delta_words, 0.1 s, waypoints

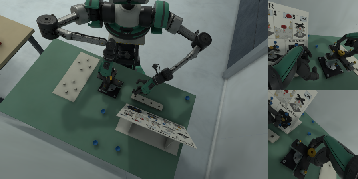R -92 853 419, 0 100 0, -31 0 -95, 35, tips 16 22 125, 24 71 125, 7 72 125, -10 42 56, -22 42 51. L 66 879 376, -71 64 29, 38 0 93, 24, tips 16 -20 107, 17 -74 107, 7 -44 74, -9 -40 66, -21 -39 59. Base. Camera 1004, 7 92 37, 100 -8 0

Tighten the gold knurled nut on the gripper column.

R left 2 away 1 tipaway 1 ccw 51 open 1t499501500i500501500m500501500r500501500l500500500 L left 1 up 1 near 1 tipaway 0 open 1t501501500m500500499r500500499l500500500 B499501500
